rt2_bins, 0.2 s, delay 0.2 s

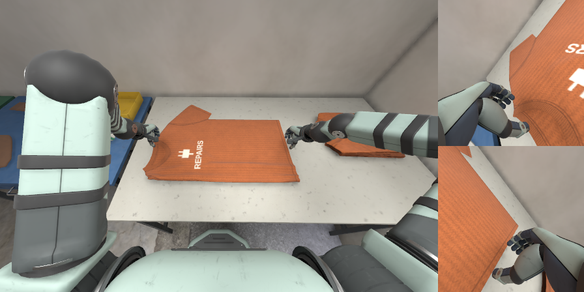R 535 -322 79, 0 0 -100, 100 -2 0, 48, tips 12 9 105, 18 69 105, 3 69 105, -10 70 102. L 543 290 83, -1 1 -100, -100 2 1, 48, tips 12 -9 104, 18 -69 105, 4 -70 105, -11 -70 102. Base. Head 0 54. Camera 128 -1 609, 59 0 -81, 0 -100 0

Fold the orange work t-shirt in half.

0 150 128 122 128 128 128 103 128 128 128 128 128 128 128 128 128 128 128 128 151 127 122 128 128 128 104 128 128 128 128 128 128 128 128 128 128 128 128 128 128 128 128 128
